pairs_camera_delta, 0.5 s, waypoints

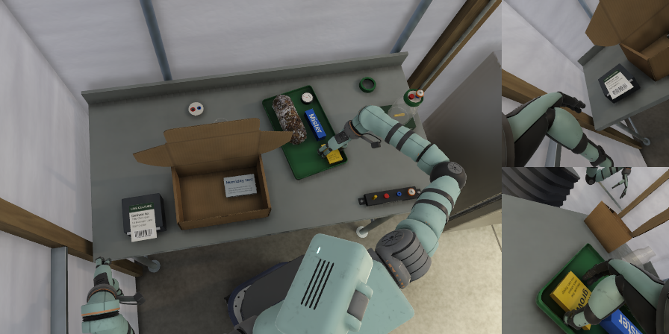R 283 -52 1375, -4 34 94, -93 32 -16, 58, tips 13 4 104, 18 75 106, 4 75 105. L -360 292 1033, -4 35 94, 47 83 -29, 81, tips 13 10 103, 18 -89 104, 3 -89 105. Base. Camera 1283, 4 -35 -94

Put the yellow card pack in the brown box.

R: position x=-7 y=+3 z=+1 grip=+1 thumb thumb_x=+0 thumb_y=+0 thumb_z=+1 index index_x=+0 index_y=+0 index_z=+0 middle middle_x=+0 middle_y=+0 middle_z=+0 | L: position x=+0 y=+0 z=+0 | base forward=+0 left=+0 turn_left=+0.0
